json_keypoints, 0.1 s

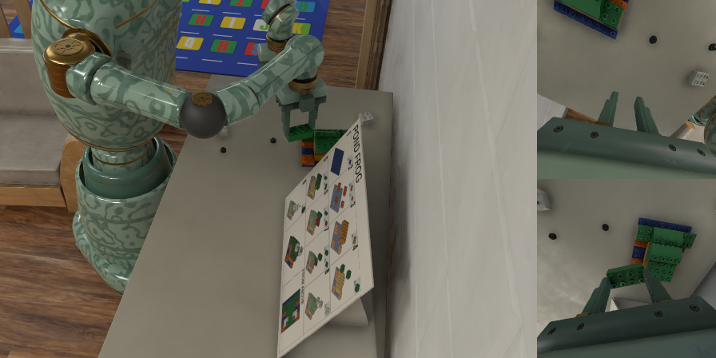R 549 -16 859, -1 -1 -100, 77 63 -1, 57. L 445 146 844, 1 0 -100, -88 -47 0, 29. Base. Camera 838 -1077 1790, -23 66 -71, 94 33 0
{"right": {"points": [550.3, -15.3, 979.1, 519.1, -40.5, 859.7, 578.4, 8.2, 858.6]}, "left": {"points": [443.9, 146.4, 963.7, 422.8, 134.3, 843.6, 466.4, 157.4, 843.7]}, "base": [0.0, 0.0, 0.000]}

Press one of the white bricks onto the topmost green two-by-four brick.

{"right": {"points": [593.4, 4.3, 983.0, 563.8, -11.1, 863.0, 623.6, 18.2, 863.0]}, "left": {"points": [404.0, 108.0, 958.1, 382.8, 95.5, 838.1, 426.1, 119.3, 838.1]}}
